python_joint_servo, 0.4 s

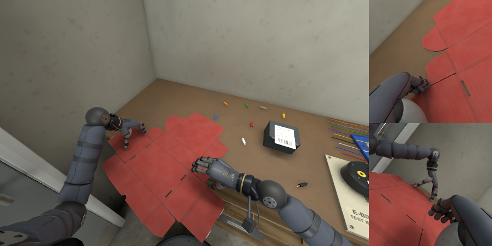R joints 5 45 -39 130 61 -30 -24, 366 -21 854, 25 53 -81, 33 74 58, 79, tips 17 -4 124, 21 90 126, 4 89 125, -12 90 121, -28 91 108. L joints 17 25 4 109 38 -93 -15, 517 302 838, -5 3 -100, -91 40 6, 96, tips 15 12 123, 21 -106 124, 3 -104 125, -13 -107 122, -28 -104 102. Torso joints 652. Base. Head 8 45. Camera 130 11 1366, 70 10 -71, 14 -99 0
right.servo_j([0.090, 0.786, -0.678, 2.277, 1.064, -0.517, -0.423])
right.gripper.move(0.079)
right.move_thumb(0.017, -0.004, 0.124)
right.move_index(0.021, 0.090, 0.126)
right.move_middle(0.004, 0.089, 0.125)
right.move_ring(-0.012, 0.090, 0.121)
right.move_little(-0.028, 0.091, 0.108)
left.servo_j([0.297, 0.442, 0.069, 1.895, 0.665, -1.627, -0.262])
left.gripper.move(0.096)
left.move_thumb(0.015, 0.012, 0.123)
left.move_index(0.021, -0.106, 0.124)
left.move_middle(0.003, -0.104, 0.125)
left.move_ring(-0.013, -0.107, 0.122)
left.move_little(-0.028, -0.104, 0.102)
torso.move(0.652)
base.move(0.000, 0.000, 0.000)
head.move(0.139, 0.786)

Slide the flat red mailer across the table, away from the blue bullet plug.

right.servo_j([0.051, 0.910, -0.601, 2.380, 1.117, -0.493, -0.373])
right.gripper.move(0.070)
right.move_thumb(0.015, 0.004, 0.125)
right.move_index(0.021, 0.089, 0.126)
right.move_ring(-0.013, 0.090, 0.121)
left.servo_j([0.402, 0.424, 0.003, 1.886, 0.682, -1.701, -0.250])
left.move_middle(0.005, -0.105, 0.125)
